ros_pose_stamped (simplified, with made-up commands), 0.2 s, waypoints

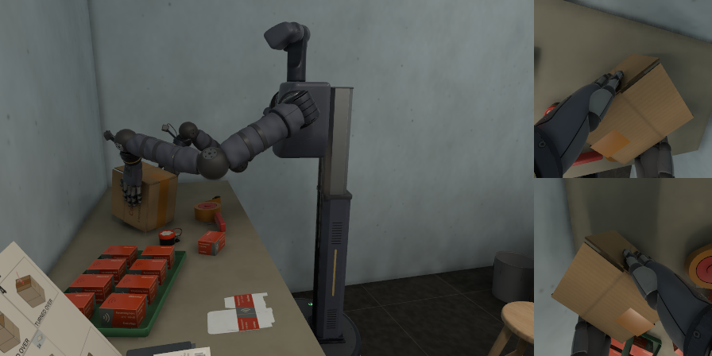R 596 45 993, 60 69 -40, 3 -52 -85, 31, tips 55 104 74, 27 145 95, 4 155 99, -18 147 96, -40 124 84. L 614 73 995, -35 -85 -40, -48 -20 85, 30, tips 56 -104 74, 27 -144 96, 4 -155 101, -17 -145 97, -40 -123 85. Base. Camera 254 1364 1320, -7 -97 -25, -100 7 1
right_pose: {position: {x: 0.5958, y: 0.0446, z: 0.9935}, orientation: {x: -0.824, y: 0.144, z: -0.285, w: 0.467}}
right_gripper: {position: 0.0314}
right_thumb: {thumb_x: 0.0552, thumb_y: 0.1039, thumb_z: 0.0740}
right_index: {index_x: 0.0265, index_y: 0.1451, index_z: 0.0951}
right_middle: {middle_x: 0.0041, middle_y: 0.1554, middle_z: 0.0994}
right_ring: {ring_x: -0.0177, ring_y: 0.1465, ring_z: 0.0955}
right_little: {little_x: -0.0401, little_y: 0.1241, little_z: 0.0840}
left_pose: {position: {x: 0.6136, y: 0.0728, z: 0.9947}, orientation: {x: 0.774, y: -0.315, z: -0.004, w: 0.549}}
left_gripper: {position: 0.0304}
left_thumb: {thumb_x: 0.0556, thumb_y: -0.1041, thumb_z: 0.0742}
left_index: {index_x: 0.0265, index_y: -0.1443, index_z: 0.0960}
left_middle: {middle_x: 0.0043, middle_y: -0.1546, middle_z: 0.1007}
left_ring: {ring_x: -0.0174, ring_y: -0.1455, ring_z: 0.0965}
left_little: {little_x: -0.0396, little_y: -0.1231, little_z: 0.0851}
base: {forward: 0.0000, left: 0.0000, turn_left: 0.000}

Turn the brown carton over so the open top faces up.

right_pose: {position: {x: 0.5791, y: 0.0565, z: 1.0017}, orientation: {x: -0.813, y: 0.062, z: -0.395, w: 0.424}}
right_gripper: {position: 0.0285}
right_thumb: {thumb_x: 0.0550, thumb_y: 0.1039, thumb_z: 0.0742}
right_index: {index_x: 0.0267, index_y: 0.1433, index_z: 0.0974}
right_middle: {middle_x: 0.0041, middle_y: 0.1520, middle_z: 0.1029}
right_ring: {ring_x: -0.0174, ring_y: 0.1446, ring_z: 0.0979}
right_little: {little_x: -0.0401, little_y: 0.1241, little_z: 0.0836}
left_pose: {position: {x: 0.5945, y: 0.0792, z: 1.0031}, orientation: {x: 0.720, y: -0.377, z: 0.112, w: 0.572}}
left_gripper: {position: 0.0293}
left_thumb: {thumb_x: 0.0553, thumb_y: -0.1041, thumb_z: 0.0745}
left_index: {index_x: 0.0270, index_y: -0.1435, index_z: 0.0970}
left_middle: {middle_x: 0.0042, middle_y: -0.1528, middle_z: 0.1031}
left_ring: {ring_x: -0.0182, ring_y: -0.1439, ring_z: 0.0984}
left_little: {little_x: -0.0406, little_y: -0.1224, little_z: 0.0848}
